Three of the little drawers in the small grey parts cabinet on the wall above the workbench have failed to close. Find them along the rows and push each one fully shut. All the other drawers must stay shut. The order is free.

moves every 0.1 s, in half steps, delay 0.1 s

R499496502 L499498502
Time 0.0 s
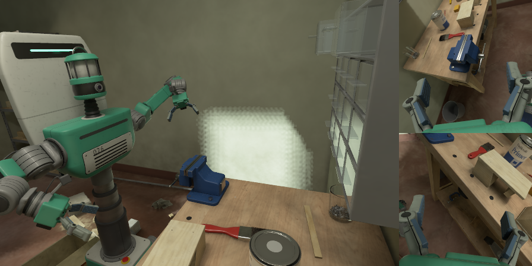C518 R421598381580558516529487405116e297588365 L480560507510556418402519501116e459536635

R499494502 L499496504
R499488502e500490500 L499488504e500490500
R499478502e500480500 L499478504e501480498
R499468504e500470500 L499470502e501470498
R497462503e500464500 L499462502e501464498
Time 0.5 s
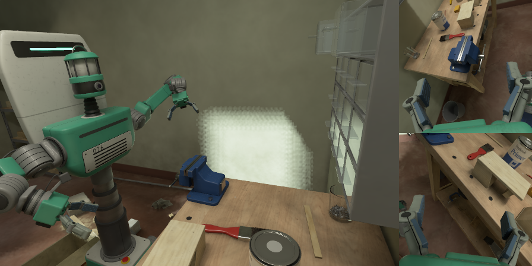C518 R422595381580558516528487405116e297585365 L480557507510556418402519501116e459533635

R499454502e503458499 L497454501e501460498
R499446502e505456498 L497446503e501458498
R499446502e503456497 L499450504e501458498
R499452502e503458499 L499454502e501458498
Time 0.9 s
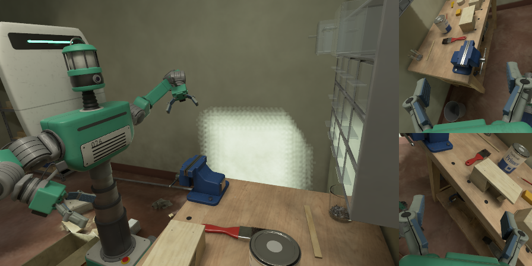C518 R421586381580558516529487405116e297578365 L480548507510556418402519501116e459526635

R499462504e500460500 L499462502e503460499
R499458502e500456500 L499456502e500458500
R497456501e500458500 L499458504e500460500
R497458503e500460500 L497460503e500462500
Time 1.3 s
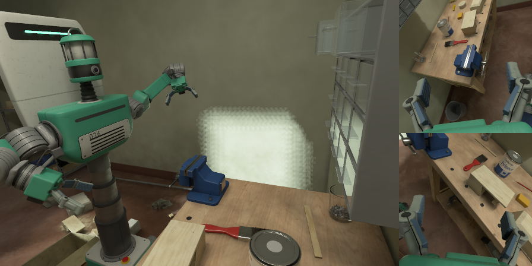C518 R422577381580558516528487405116e297569365 L480539507510556418402519501116e459517635

R499460504e501462498 L497462503e503464499
R499460502e503460499 L499460504e503462499
R499456502e503458499 L499456502e501458498
R499456502e503458499 L499458502e501458498
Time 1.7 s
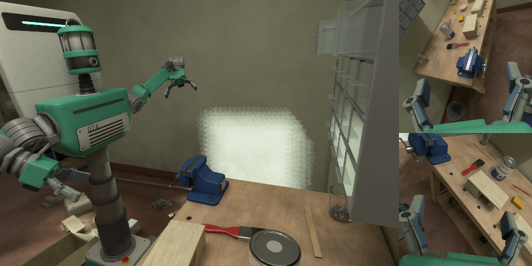C518 R421568381580558516529487405116e297559365 L480530507510556418402519501116e459507635

R499458504e501460498 L499458504e500460500
R499458504e500460500 L499460504e502462501
R499456504e500458500 L499458504e503460499
R499454502e501456498 L497454503e501456498
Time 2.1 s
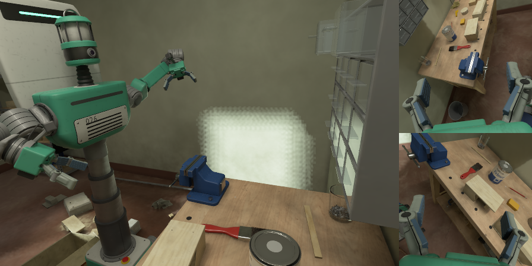C518 R421559381580558516529487405116e297550365 L480521507510556418402519501116e459498635

R499454502e501456498 L497454503e501456498
R497454501e501456498 L499456502e501456498
R497456501e500456500 L499456502e501458498
R499458504e501458498 L499458504e503460499
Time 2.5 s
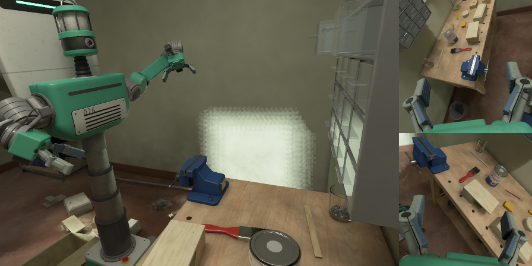C518 R421550381580558516528487405116e297541365 L480512507510556418402519501116e459489635

R499454504e503456499 L499456504e503458499
R499452504e503454499 L499454504e501456498
R499454502e501456498 L499454504e501458498
R499458502e503458499 L497458503e501460498
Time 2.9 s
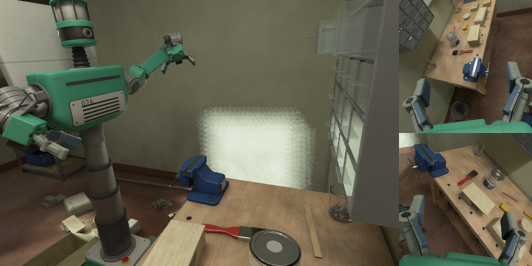C518 R421541381580558516529487405116e297531365 L480503507510556418402519501116e459480635

R499460504e500460500 L497460501e503460499
R499466504e499460502 L499466502e503460499
R499474504e497468501 L499476504e502468501
R497482501e500480500 L499486504e502484501
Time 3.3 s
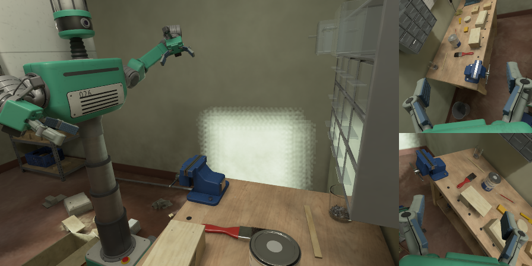C518 R422534381580558516529487405116e297525365 L480496507510556418402519501116e459473635

L499494504e501496498
R499496504
hold
hold
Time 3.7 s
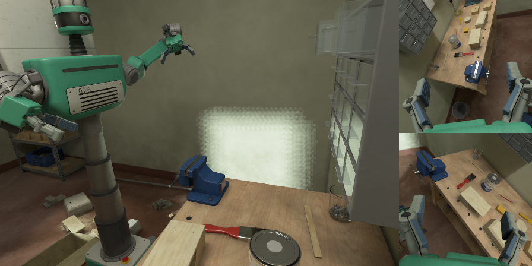C518 R421532381580558516528487405116e297523365 L480495507510556418402519501116e459471635

hold
B501502499
B505512497
B510526495
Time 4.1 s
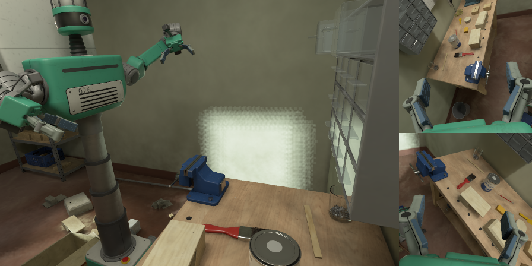C518 R421532381580558516528487405116e297523366 L480494507510556418402519502116e459471635

B515540492
B519549489
B521553488
B520550489
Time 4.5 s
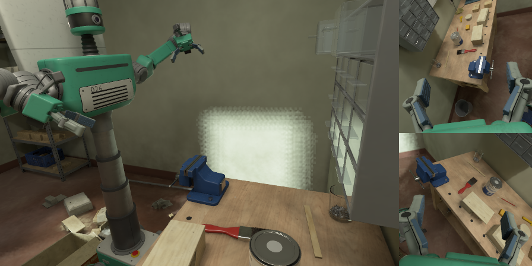C518 R434532395580558514525487404116e310521382 L497495519507556417402519504116e480474650

B516540491
B511527494
B506511497
B503500501
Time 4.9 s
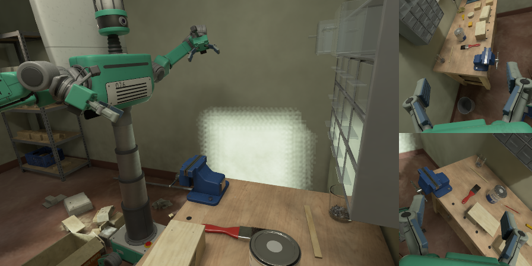C518 R444531407580559511524486404116e316523395 L510495530505555417402518506116e493470654

B503498505
R489502483 B504500505
B502502503
B501503502
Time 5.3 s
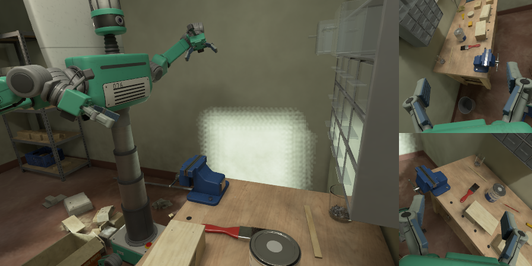C518 R443533400581558513524488404116e318524392 L507494523507557418402520506116e492470653

B501503502
B503502503
B503501504
B504500504
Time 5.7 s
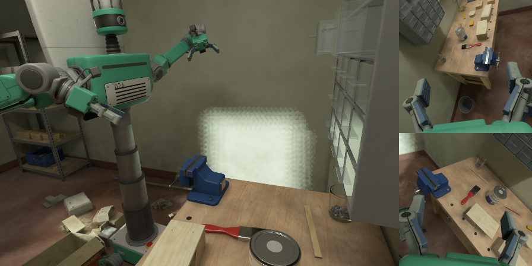C518 R447532404580558513526487404116e322523392 L509494528507556417402519504116e492471656

B505500505
B505500506
B505500506
B505501505
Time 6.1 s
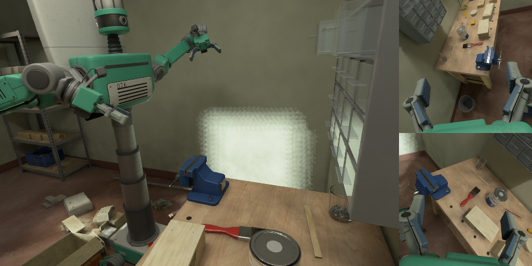C518 R451532403580558515527487405116e326523390 L511495528508556417402519503116e492471657

B504501505
B503501505
B503501504
hold
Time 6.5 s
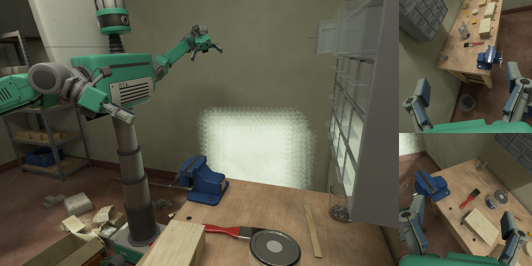C518 R454532403580558516528487405116e329523388 L513494530510556418402519502116e492471658

B501500501
hold
hold
hold
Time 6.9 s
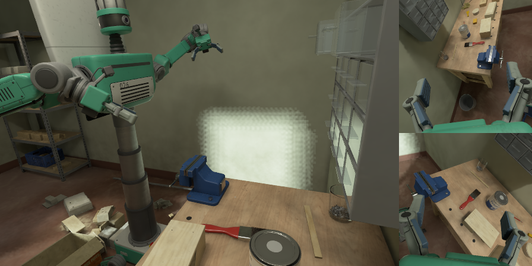C518 R455532403580558516528487405116e330523388 L513494530510556418402519501116e492471658

hold
hold
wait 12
R521482484500508500460
R543466465503516499460
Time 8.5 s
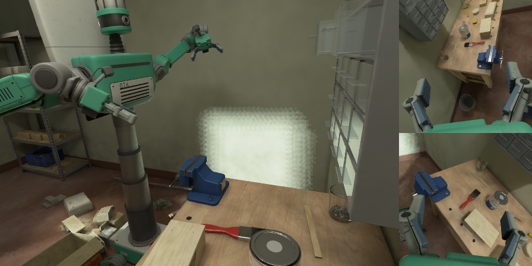C518 R455532403580558516528487405116e331521387 L513494530510556418402519501116e492471658

R560454454503522499460
R567448446503526499460
R567446444501526496460
R567446444501526496460
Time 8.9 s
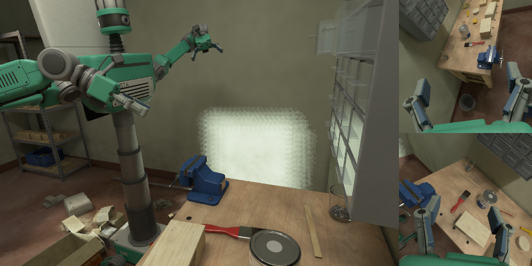C518 R466524393582558505514489402076e340512382 L513495530510556418402519501116e492471658

R567446444501528496460
R569446444502528494460
R569448444500526494464
R570448442500526494500
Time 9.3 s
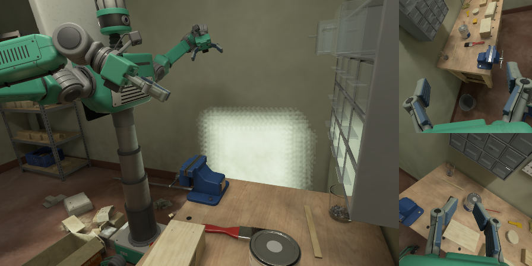C518 R481513380583555490494491401021e353499378 L513494530510556418402519501116e492471658

R570450442499528491500
R569450444499528491500
R571452445499528491500
R574452444500528489500
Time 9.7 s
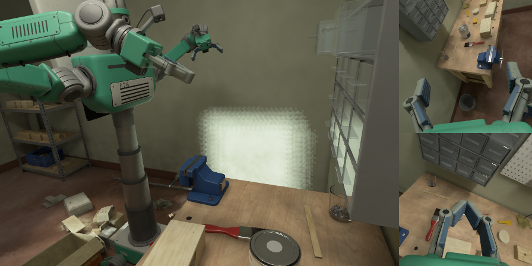C518 R499502365582551472472492404000e372485379 L513494530510556418402519501116e492471658

R574456444498528487500e585472512
R576458445498526487500
R577462445498526487500
R576466449498526487500
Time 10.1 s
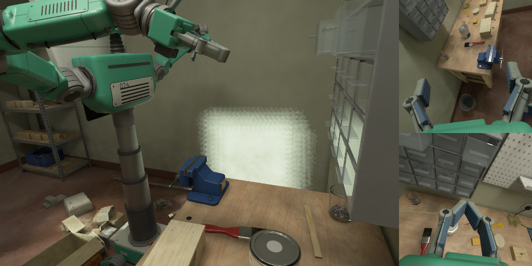C518 R515493353579544457454495411000e391479382 L513494530510556418402519501116e492471658

R568476459500524487500
R554484469500520489500
R530492483
R506496496499504497500
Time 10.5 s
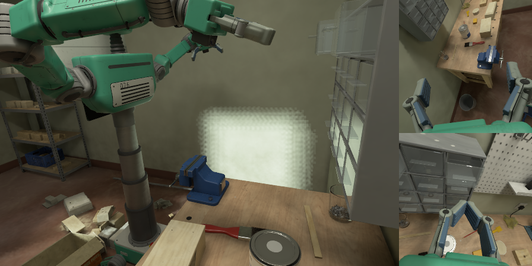C518 R529489344574538445441500420000e405477387 L513495530510556418402519501116e492471658

hold
hold
hold
hold
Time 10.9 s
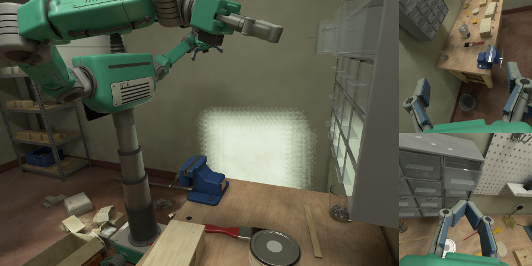C518 R529489344574538444440500420000e405477387 L513494530510556418402519501116e492471658

hold
R495494502
R495494502
hold
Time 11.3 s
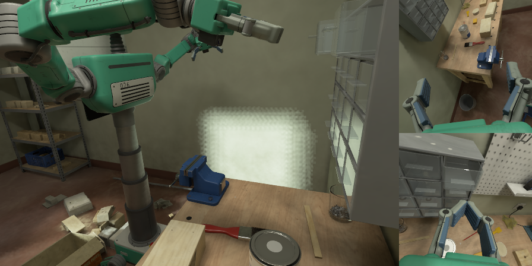C518 R529489344574538444440500420000e405477387 L513495530510556418402519501116e492471658

hold
hold
R520498492495500492500
R543500482489500483500
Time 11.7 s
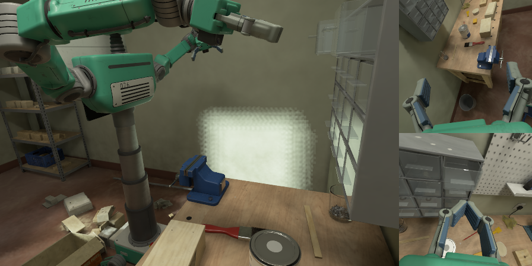C518 R531489343575535444440500420000e407478387 L513494530510556418402519501116e492471658

R559504477486500480500
R565502473484500479500
R558500474488500485500
R548498479
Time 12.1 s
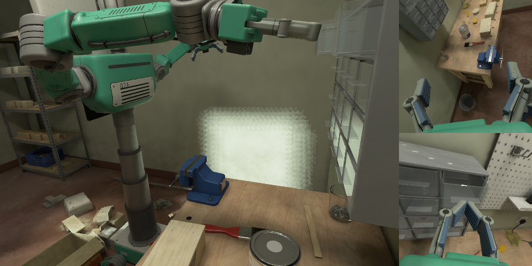C518 R545490337578520441440500420000e419483391 L513495530510556418402519501116e492471658

R538494484
R532494488
R525496490
R512496496
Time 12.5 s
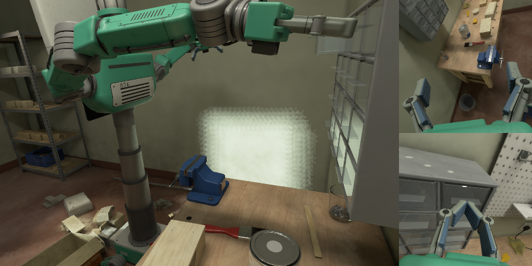C518 R552490334578520441440500420000e431486398 L513494530510556418402519501116e492471658

R492496504500498500500
R472500513501496503500
R440504529502494505500
R412494549505492504500
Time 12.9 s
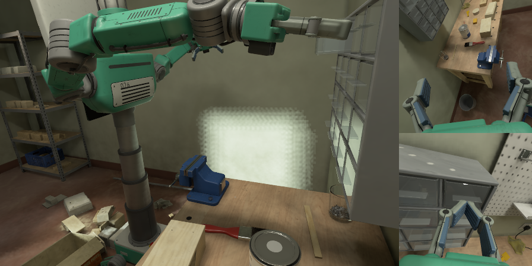C518 R547491337580521443442499418000e421483392 L514495530509556418402519501116e492471658

R419490570505490504500
R451494588504490506500
R499498597504490508500
R531498601504490508500
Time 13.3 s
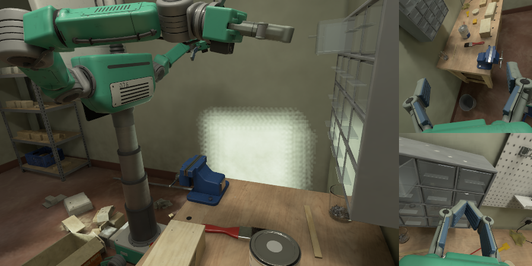C518 R537490353583526450448500415000e407479387 L512494530510556418402519501116e492471658

R543496603505490508500
R541494602504492508500
R543492599504492508500
R549496588504490506500
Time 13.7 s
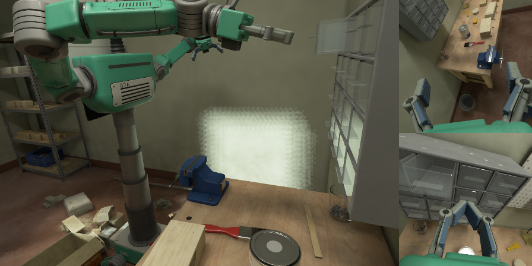C518 R546490372584531455453500412000e413475391 L513495530510556418402519501116e492471658

R556496557504492506500
R559500524502494505500
R555496496501496503500
R547498483
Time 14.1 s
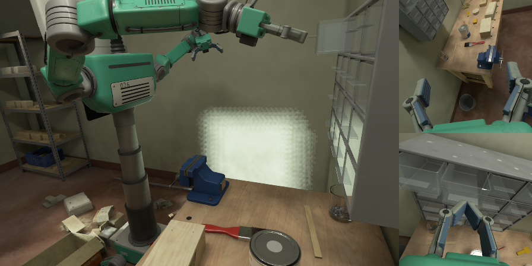C518 R560490381585536461458500409000e429474401 L514495530510556418402519501116e492471658

R540496478
R538498478
R535496481
R530498483
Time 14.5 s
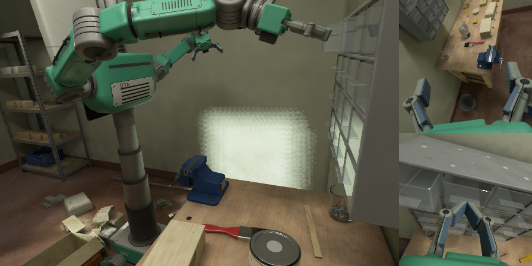C518 R570489377585536461458500409000e439479409 L513495530510556418402519501116e492471658

R521498489
R509496493
R492496499499498497500
R470506512499496497500
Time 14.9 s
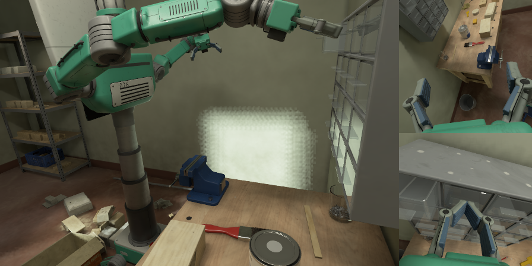C518 R571489376585536461459500409000e442481411 L513494531510556417402519501116e492471658

R441504534499494497500
R424494557499494496500e426468445
R443492579499492496500
R484496592499492497500
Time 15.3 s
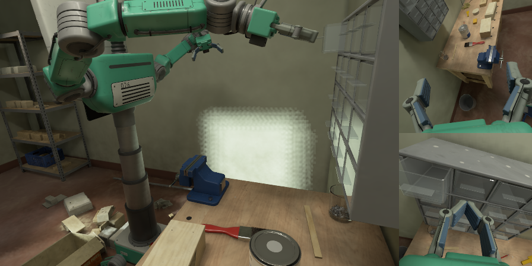C518 R560489387588533465463500407000e428474401 L513494530510556418402519501116e492471658

R528500593501492498500
R553502581501492498500
R559500547499494497500
R555496514499496497500
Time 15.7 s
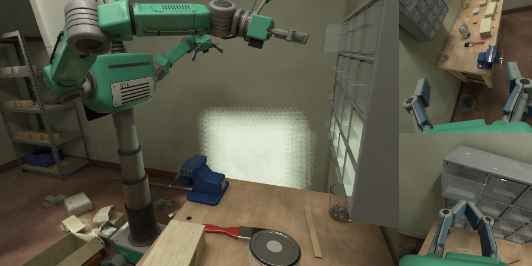C518 R570490403590531469468500405000e436474409 L514495530510556418402519501116e492471658

R546496489
R540496478
R534496476
R528498481
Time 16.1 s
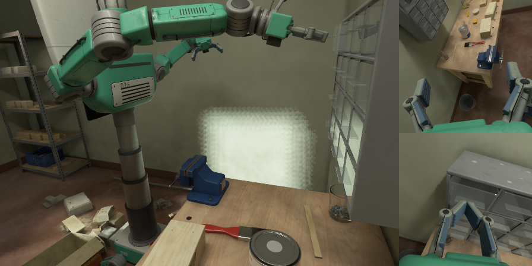C518 R581490400590531470469500405000e446480417 L513495530510556418402519501116e492471658

R520498486
R510496491
R510498489
hold
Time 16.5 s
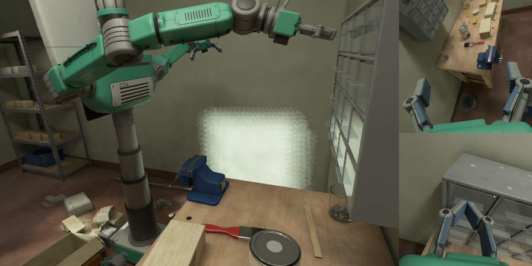C518 R582489399590531470469500405000e450483421 L512494531510556417402520501116e492471658

hold
hold
R489504500501498504500
R464504510503498510540
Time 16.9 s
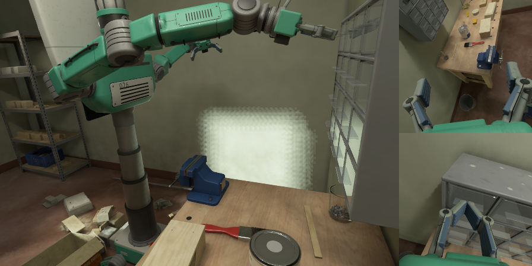C518 R583489399590531470469500405000e451483422 L513494531510556417402519501116e492471658

R430506521505500515540
R399496525505500517540
R383490523506500519540
R387494518508500520540
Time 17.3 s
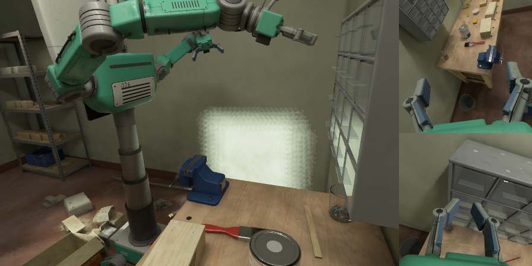C518 R569490404587542472469500405036e438474411 L514495530510556417402519501116e492471658

R406500513506500519540
R431502507505500515540
R461500503503500510540
R484498503501500504540
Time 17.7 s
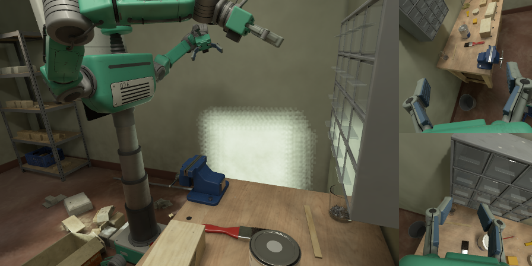C518 R551490406581552474469500405070e424467402 L513495530510556418402519501116e492471658

R495496502499500502540
R496496501500500500536
hold
hold
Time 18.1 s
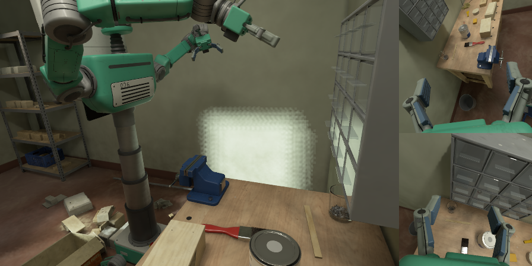C518 R551490407581553474469500405100e423467402 L514495530510556418402519501116e492471658

R496498499
hold
hold
hold
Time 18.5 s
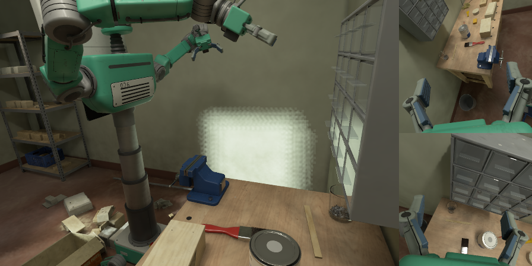C518 R551490406581553474469500405116e424467402 L513495530510556418402519501116e492471658

hold
hold
R494496498
hold
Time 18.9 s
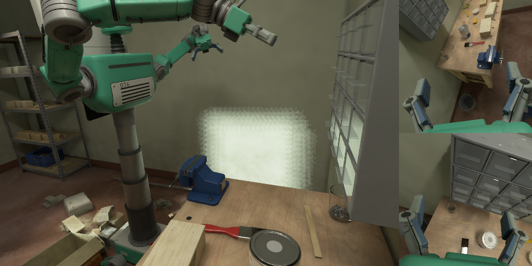C518 R551490406581553474469500405116e423467402 L513495530510556418402519501116e492471658

R494496498
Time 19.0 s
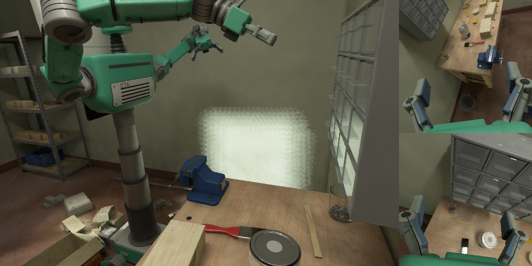C518 R551490406581553474469500405116e423467402 L513495530510556418402519501116e492471658

hold
hold
hold
hold
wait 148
done
